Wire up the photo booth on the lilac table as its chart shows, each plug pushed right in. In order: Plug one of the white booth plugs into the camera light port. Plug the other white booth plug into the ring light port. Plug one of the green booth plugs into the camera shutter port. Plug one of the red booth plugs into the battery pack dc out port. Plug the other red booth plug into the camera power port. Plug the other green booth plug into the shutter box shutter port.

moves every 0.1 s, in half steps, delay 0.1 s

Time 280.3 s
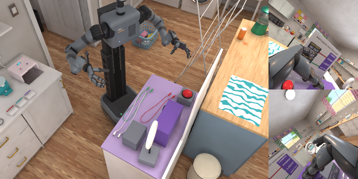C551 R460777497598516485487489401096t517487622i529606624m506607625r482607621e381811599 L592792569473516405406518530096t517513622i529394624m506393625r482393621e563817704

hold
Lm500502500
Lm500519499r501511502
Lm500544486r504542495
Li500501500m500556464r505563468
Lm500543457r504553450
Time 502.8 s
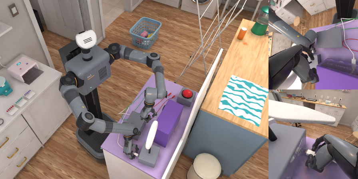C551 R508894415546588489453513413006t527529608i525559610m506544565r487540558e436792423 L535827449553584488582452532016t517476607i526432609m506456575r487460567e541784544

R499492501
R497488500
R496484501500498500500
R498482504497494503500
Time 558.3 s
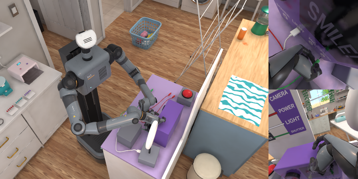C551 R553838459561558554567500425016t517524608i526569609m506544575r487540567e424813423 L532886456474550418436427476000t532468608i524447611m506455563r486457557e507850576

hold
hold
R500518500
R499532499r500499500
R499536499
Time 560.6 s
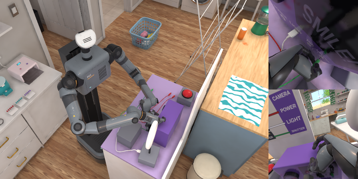C551 R553838459561559553567496426016t517524608i526569609m506544575r487541567e424813423 L534886455473551418437427475000t532468608i524447611m506455563r486457557e508849573

L510502493
L512502492
L512502492
Rr500500499
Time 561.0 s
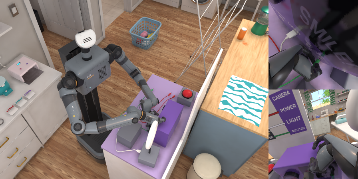C551 R553838459561559553567496426016t517524608i526569609m506544575r487540567e424813423 L535886455473551418437426475000t532468608i524447611m506455563r486457557e509849572

L506502495
hold
hold
L509502492
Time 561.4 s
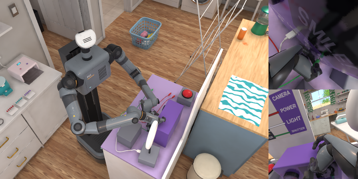C551 R553838459561559553567496426016t517524608i526569609m506544575r487540567e424813423 L536886454473551418437427475000t532468608i524447611m506455563r486457557e509849572

L513502490
L516500491
Rr500499499 L519500488
L523500486
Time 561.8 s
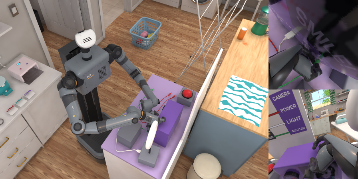C551 R553838459561559553567496426016t517524608i526569609m506544575r487541567e424813423 L536886454473551419437426475000t532468608i524448610m506455563r486457557e510849571

L524498485
hold
Rr500499498
hold
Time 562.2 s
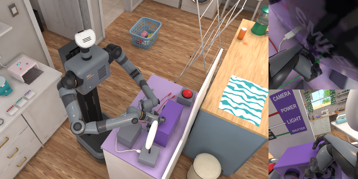C551 R553838459561559553568496426016t517524608i526569609m506544575r487541568e424813423 L536886454473551418438426474000t532468608i524448610m506455563r486457557e510849571

hold
Rr500499497 L524498485497502506500
L524498485495502510500
Rr500498497 L524498485499498501500
L523500484503496492500
